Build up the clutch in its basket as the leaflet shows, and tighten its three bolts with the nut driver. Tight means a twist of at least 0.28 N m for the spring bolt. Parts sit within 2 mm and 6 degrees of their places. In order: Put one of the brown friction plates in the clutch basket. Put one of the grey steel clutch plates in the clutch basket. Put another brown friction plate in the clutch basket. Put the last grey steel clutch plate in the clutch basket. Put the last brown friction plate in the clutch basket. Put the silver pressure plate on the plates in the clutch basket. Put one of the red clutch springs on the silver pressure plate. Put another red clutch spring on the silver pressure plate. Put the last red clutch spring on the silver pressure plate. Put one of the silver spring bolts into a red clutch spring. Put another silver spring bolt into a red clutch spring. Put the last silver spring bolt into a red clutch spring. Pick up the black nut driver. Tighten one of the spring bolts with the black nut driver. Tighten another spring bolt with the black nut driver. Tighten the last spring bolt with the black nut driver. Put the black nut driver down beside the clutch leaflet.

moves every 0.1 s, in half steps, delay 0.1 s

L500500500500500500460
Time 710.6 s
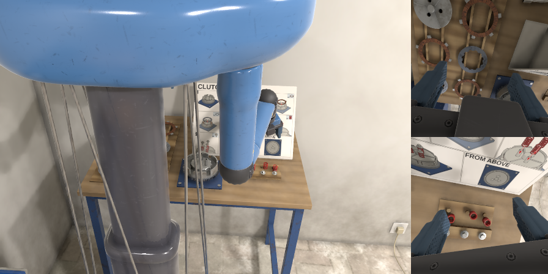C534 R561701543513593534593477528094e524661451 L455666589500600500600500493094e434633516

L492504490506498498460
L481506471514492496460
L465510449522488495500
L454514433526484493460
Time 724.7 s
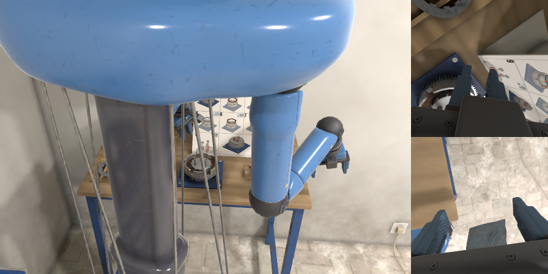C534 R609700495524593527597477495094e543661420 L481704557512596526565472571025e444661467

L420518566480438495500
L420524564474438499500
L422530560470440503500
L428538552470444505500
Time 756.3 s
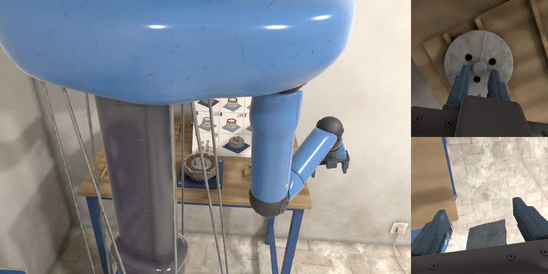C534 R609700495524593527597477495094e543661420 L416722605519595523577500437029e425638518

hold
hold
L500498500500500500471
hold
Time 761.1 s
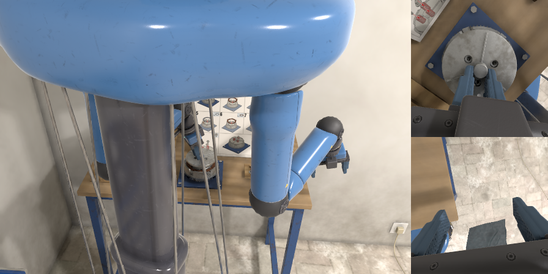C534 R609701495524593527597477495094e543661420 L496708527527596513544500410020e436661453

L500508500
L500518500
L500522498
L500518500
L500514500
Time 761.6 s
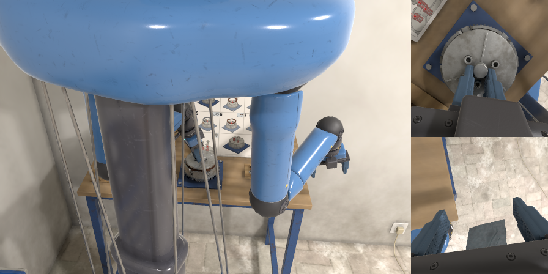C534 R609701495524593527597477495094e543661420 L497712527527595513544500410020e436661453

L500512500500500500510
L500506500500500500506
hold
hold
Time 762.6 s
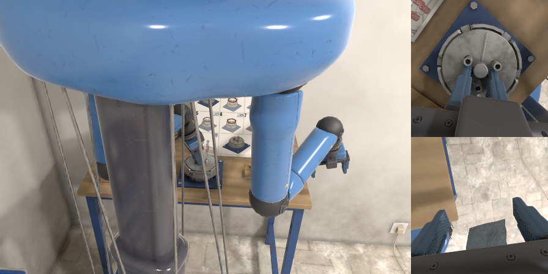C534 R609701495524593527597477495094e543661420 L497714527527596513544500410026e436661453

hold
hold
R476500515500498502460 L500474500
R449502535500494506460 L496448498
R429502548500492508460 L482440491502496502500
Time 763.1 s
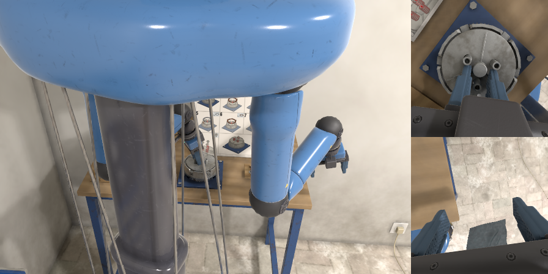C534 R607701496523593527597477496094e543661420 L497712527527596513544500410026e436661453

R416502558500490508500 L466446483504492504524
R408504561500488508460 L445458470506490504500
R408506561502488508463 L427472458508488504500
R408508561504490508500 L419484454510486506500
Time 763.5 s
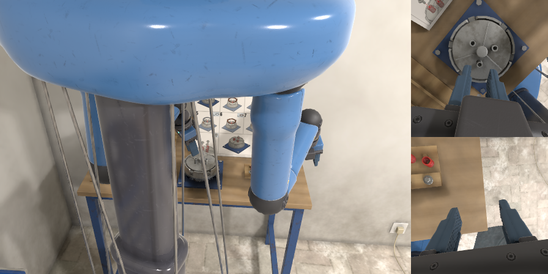C534 R589701509516595528598483503050e543661423 L489701523524596517548503412026e433660447

R408510563504490510500 L417490454510484506500
R408516561504488512500 L419494456510484506500
R410522561504488514500 L423498458510486504500
R414530560504488516500 L441500468508490504500
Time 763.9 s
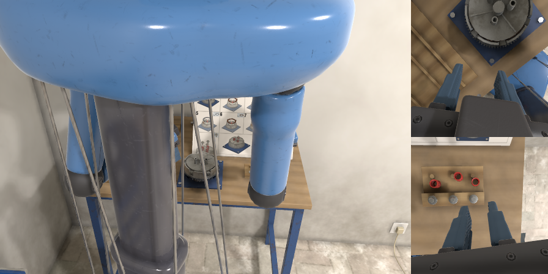C534 R569704522507595531599489511027e543660428 L471698513517595526558512419050e423654428

R420538556506488516500 L461500479504492504500
R443542538504492512500 L482502489502496502500
R469538521502496506500
R488524510502498504500 L500500500
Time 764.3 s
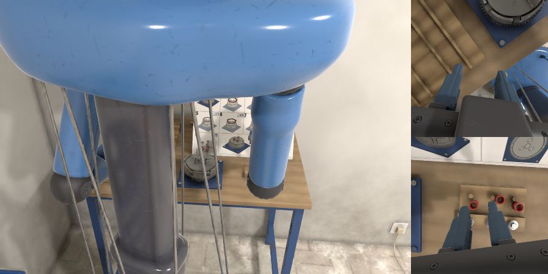C534 R552712534495594534598499518027e542659435 L462698508514594531562516423050e421648416

hold
hold
hold
R496518502
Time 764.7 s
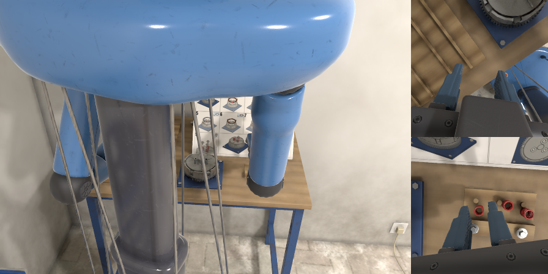C534 R551715535493594534598501519027e542659436 L462698508513594531562517423050e421648416

R492538506500500498500
R494544504
R498540502
R500524500
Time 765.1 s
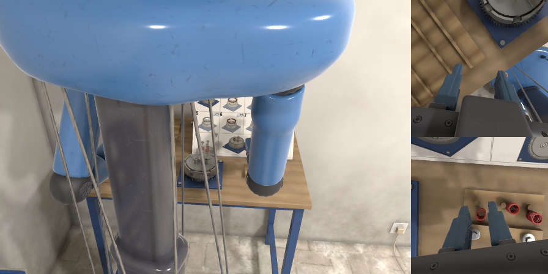C534 R550722535494594534598500519027e542659437 L462698508513594531562517423050e421648416

hold
hold
R500500500502500500473
R500500500
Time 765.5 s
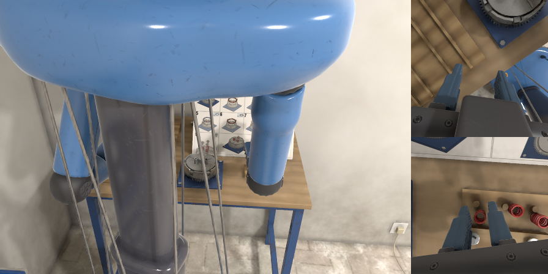C534 R550725536494594534598500519027e542659437 L462698508513594531562517423050e421648416

hold
hold
hold
hold
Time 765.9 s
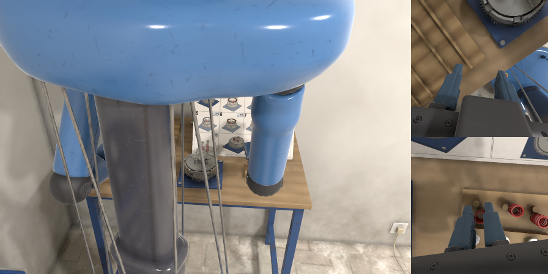C534 R550725536494593535598500519017e542659437 L462698508514594531562517423050e421648416

hold
hold
R500474500
R498446500
R482434499498496498500
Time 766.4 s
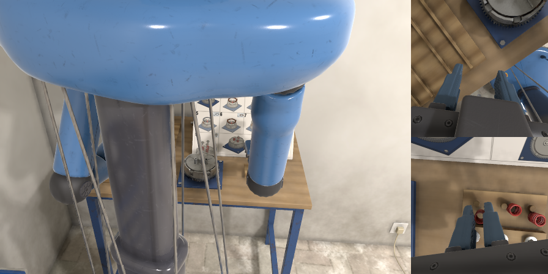C534 R550721536494593535598500519016e542659436 L462698508513594531562517423050e421648416

R462432499498490494500
R438438500498482490500
R418450500498478488500
R408460499498474490500
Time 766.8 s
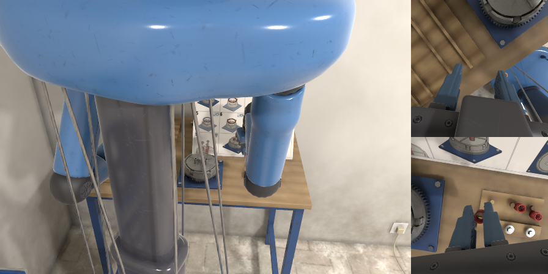C534 R539707535496594534596494529016e540659436 L462698508513594531562517423050e421648416

R402470499498472494500
R400480499500470500500
R398486499500470504500
R396492499498468510500
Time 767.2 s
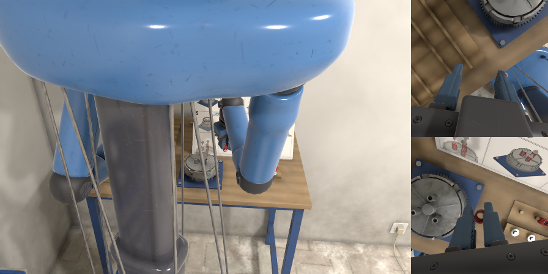C534 R518701535492594532587491549016e536658438 L462698508513594531562517423050e421648416

R400500497496470514500
R426512498498478512500
R456520499500486510500
R482514499
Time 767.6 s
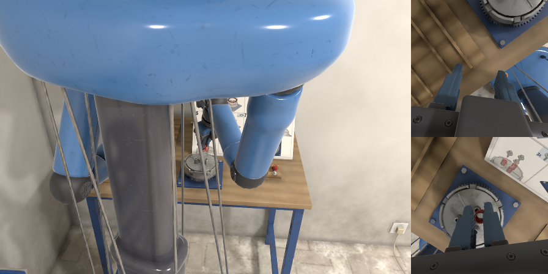C534 R499702535479594527576498564016e532657442 L462698508514594531562517423050e421648416

R496504500500498502500
hold
hold
R500502500
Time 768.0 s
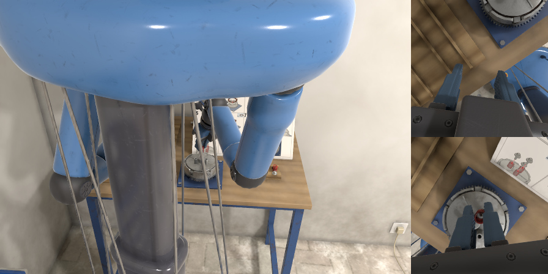C534 R498704535477593527575500566016e532657443 L462698508513594531562517423050e421648416

R502504498
R502504498
R500504500
R500506500
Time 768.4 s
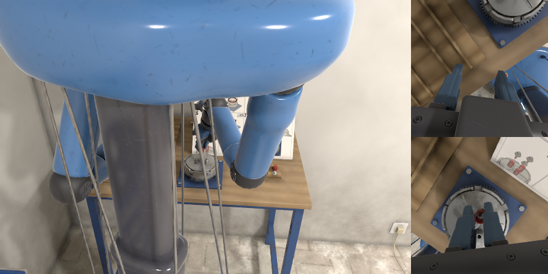C534 R498704535477594527575500566016e532657442 L462698508514594531562517423050e421648416

R500508500
hold
hold
hold
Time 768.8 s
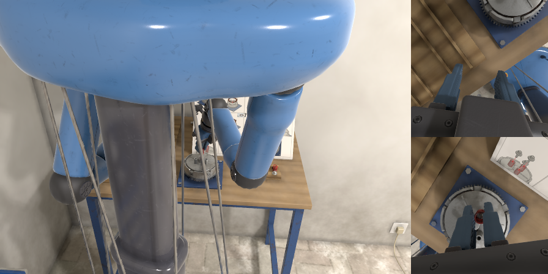C534 R498706535477593527575500566016e532657442 L462698508514594531562517423050e421648416

R500508498
R500514498
R500516500
R500516500
R500512500
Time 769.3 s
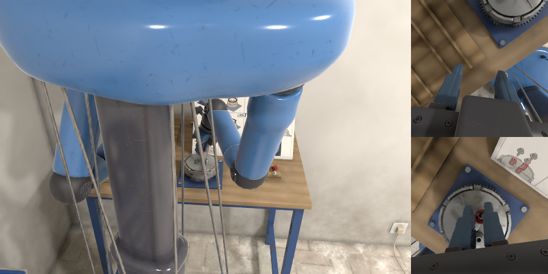C534 R498708535477594527575500566016e532657442 L462698508513594531562517423050e421648416

R500508500500500500510
R500504500500500500507
hold
hold
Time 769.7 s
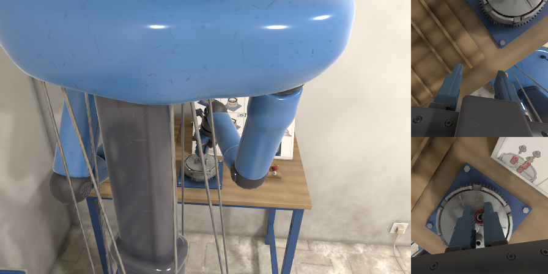C534 R498710535477594527575500566022e532657442 L462698508514594531562517423050e421648416

hold
hold
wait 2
R500484500
R504470500
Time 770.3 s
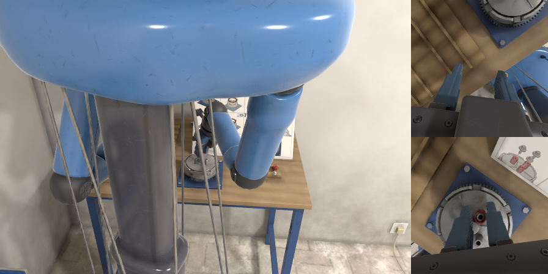C534 R498710535477594527575500566023e532657442 L462698508514594531562517423050e421648416

R524460501500506496500
R550458503502512492504
R580472506502520488500
R600490507502526486500
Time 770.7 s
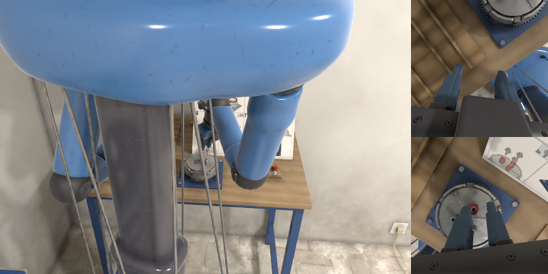C534 R503702535481594529578497562023e533657441 L462698508514594531562516423050e421648416

R608500507502526488500
R606504507502526492500
R604510505500526496500
R604512505500524500500
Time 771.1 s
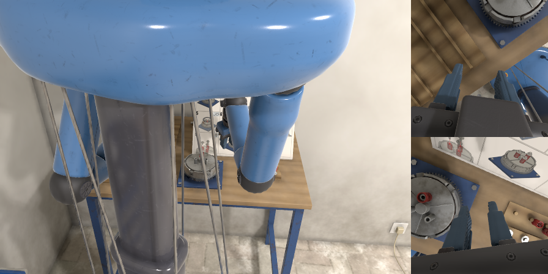C534 R526701536495594532588489546027e537658439 L462698508514594531562517423050e421648416

R602516507502522506500
R600524507502522510500
R594532507502522512500
R584538504502518512500
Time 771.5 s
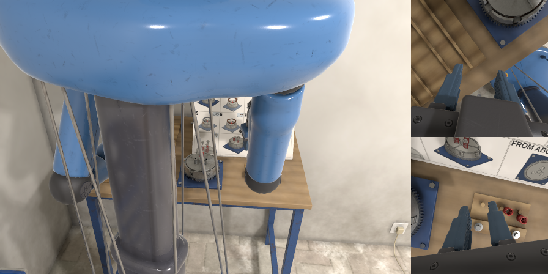C534 R549705538496594534595493529027e542658439 L462698508514594531562516423050e421648416

R558540502502512508500
R530536501502508504500
R510522500
R502506500500500500500
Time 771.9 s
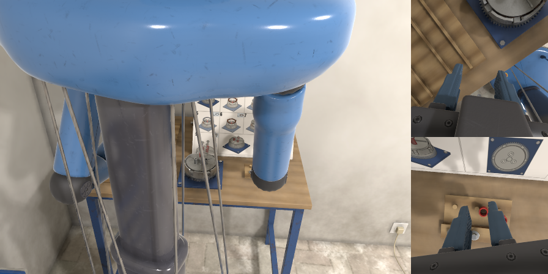C534 R562714538493593535598500519027e546658441 L462698508513594531562517423050e421648416

hold
hold
R500520500
R500540500
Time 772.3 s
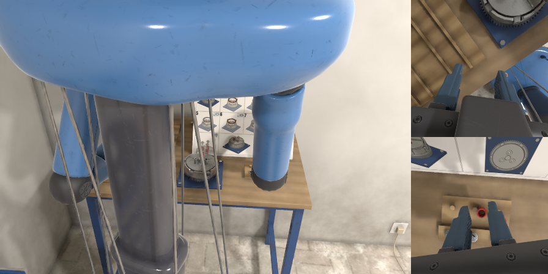C534 R562715538493593535598500519027e546658441 L462698508514594531562517423050e421648416

R500544500
R500538500
R498524498
hold
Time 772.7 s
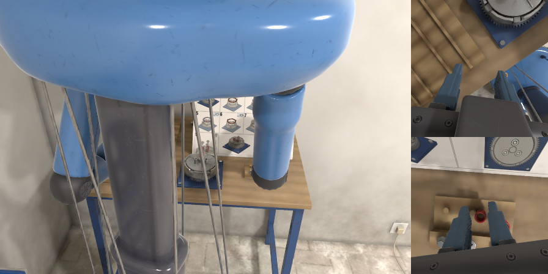C534 R563724539493593535598500519027e546657442 L462698508513594531562517423050e421648416

hold
R500498500500500500473
hold
hold
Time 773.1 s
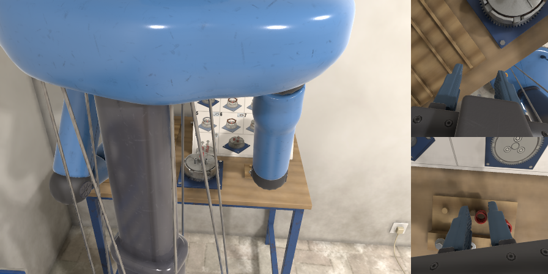C534 R562725538493593535598500519027e546657442 L462698508514594531562517423050e421648416

hold
hold
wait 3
R500474500
R498448500
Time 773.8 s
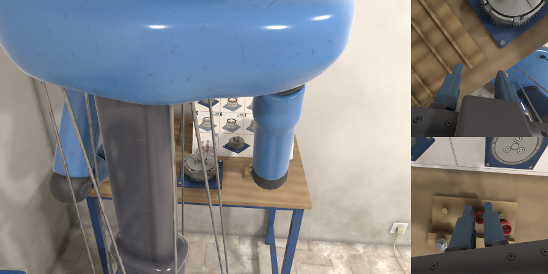C534 R562725538493593535598500519017e546657442 L462698508513594531562517423050e421648416

R478434495500496496500
R452432491500490492500
R426440488498486490500
R408454483496482488500
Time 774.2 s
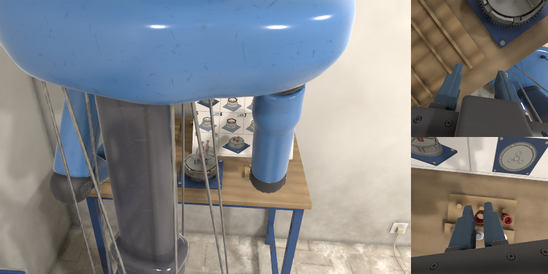C534 R557712538495593535597497523017e544658439 L462698508513594531562517423050e421648416

R398464483498478490500
R394472483498478492500
R392480483498478496500
R390486483498476502500
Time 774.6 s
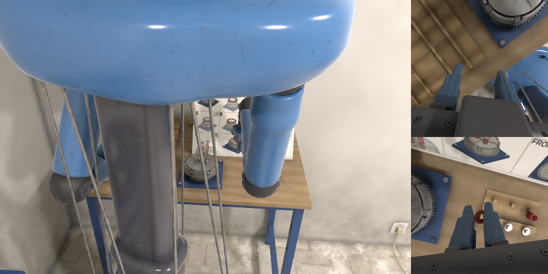C534 R536703534498594533592489537017e539659435 L462698508513594531562517423050e421648416

R391488481498474506500
R389492481498474510500
R389496481498474512500
R390502483498476514500
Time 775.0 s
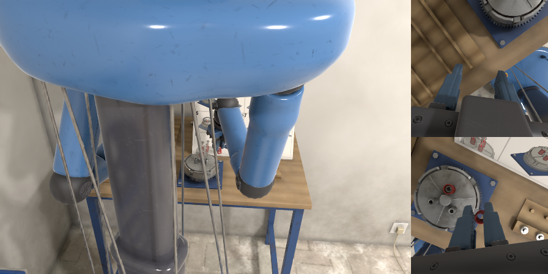C534 R511700530489595531584492554017e535659435 L462698508513594531562517423050e421648416

R416512486498482512500
R448520490500488510500
R478514497500494506500
R496504500
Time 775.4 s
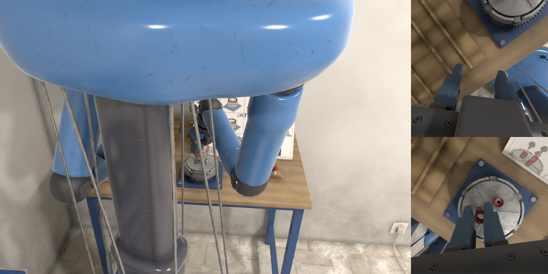C534 R493703527477594527576499565017e532659436 L462698508514594531562517423050e421648416

hold
hold
R500506500
R500510500
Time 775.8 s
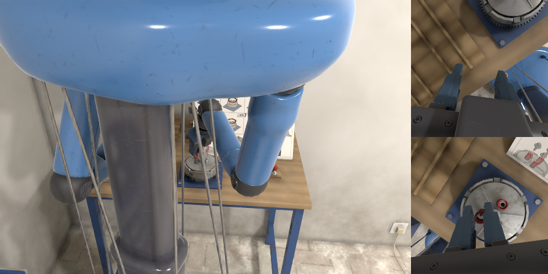C534 R492703527476593527575500566017e532659436 L462698508513594531562517423050e421648416

R500510498
R500508500
R500506500
hold
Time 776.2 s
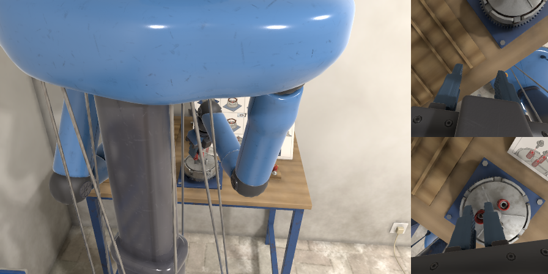C534 R492705527476593527575500566017e532659436 L462698508514594531562517423050e421648416

hold
hold
R500506500
R500514500
R500516500
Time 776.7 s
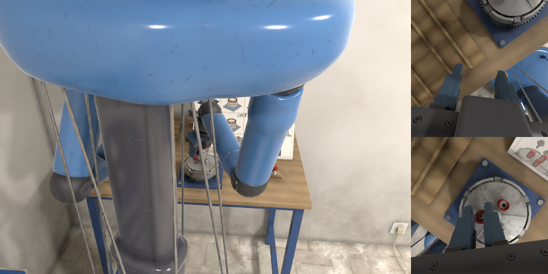C534 R492706527476593527575500566017e532659436 L462698508514594531562517423050e421648416

R500516500
R500512500
R500508498500500500510
R500504498500500500506
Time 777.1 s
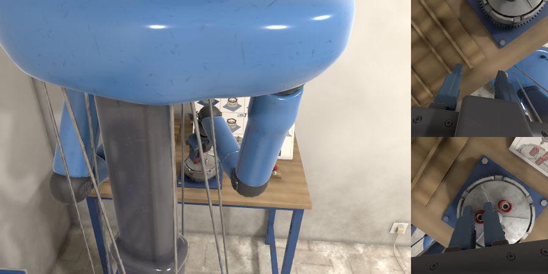C534 R492710527476593527575500566017e532659436 L462698508513594531562517423050e421648416

hold
hold
hold
hold
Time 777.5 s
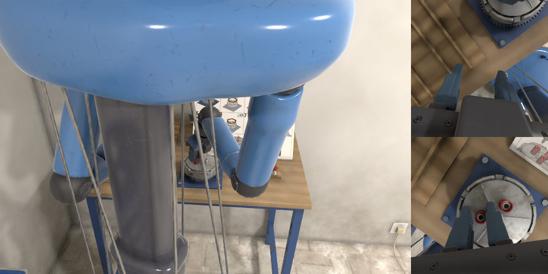C534 R492710526476593527575500566023e533659436 L462698508514594531562517423050e421648416

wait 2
R500484500
R504470502
R526460505500506496500
R554458506500516494504
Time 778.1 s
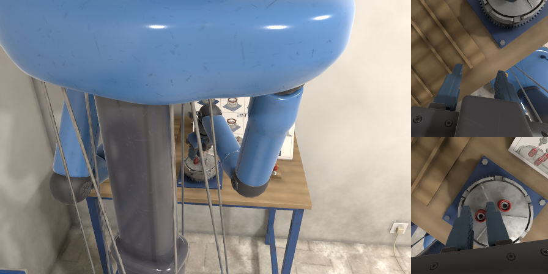C534 R492707527476593527575500566023e533659436 L462698508514594531562517423050e421648416

R582472508500524492500
R602488511500530490500
R608498513500532492500
R610504513500532494500
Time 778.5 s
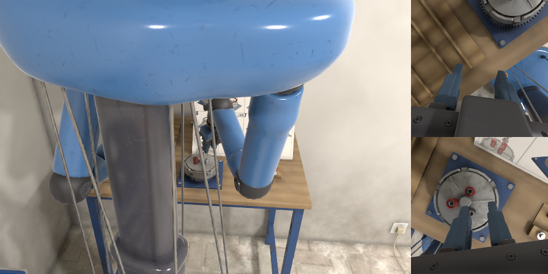C534 R509701528487594530585495552027e535659434 L462698508514594531562516423050e421648416

R610506513500532494500
R608506511500532498500
R606510511502530500500
R606514513502530502500
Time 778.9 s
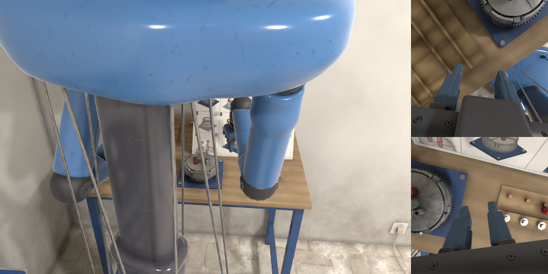C534 R533702531497595532595493530027e539659434 L462698508514594531562517423050e421648416

R606516513504530504500
R604520511504530504500
R600530511504528506500
R590536513504524506500
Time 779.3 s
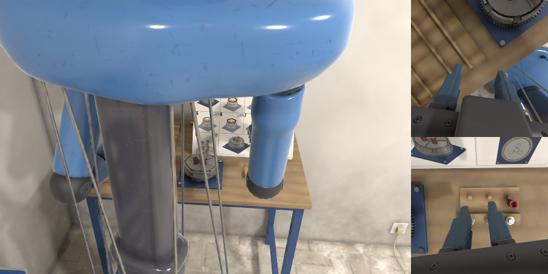C534 R557706534501594534600496508027e543659435 L462698508514594531562517423050e421648416

R564538508504518504500
R536534505504510502500
R514520502502504500500
R502506500
